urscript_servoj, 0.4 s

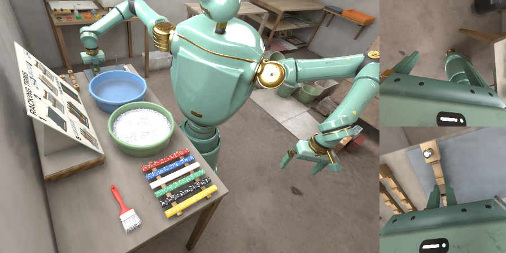R joints 88 126 -107 103 -107 73 75, 149 -641 816, 0 2 -100, -85 52 1, 15. L joints 42 120 -47 130 124 -76 58, 300 471 936, 1 0 -100, 34 -94 0, 110. Torso joints 254. Base. Camera 899 217 1520, -68 -22 -70, -44 89 15
servoj([1.5442, 2.2036, -1.8643, 1.7917, -1.8757, 1.2790, 1.3113]) # right
rq_move(221) # right
servoj([0.7296, 2.0969, -0.8154, 2.2629, 2.1720, -1.3218, 1.0196]) # left
rq_move(0) # left
set_torso([0.254])
set_base([0.000, 0.000, 0.0000])

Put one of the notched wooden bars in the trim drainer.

servoj([1.5810, 2.1897, -1.9083, 1.7763, -1.8963, 1.2661, 1.3230]) # right
rq_move(255) # right
servoj([0.7255, 2.0928, -0.8131, 2.2627, 2.1680, -1.3224, 1.0245]) # left
set_torso([0.255])
set_base([0.000, 0.000, 0.0002])
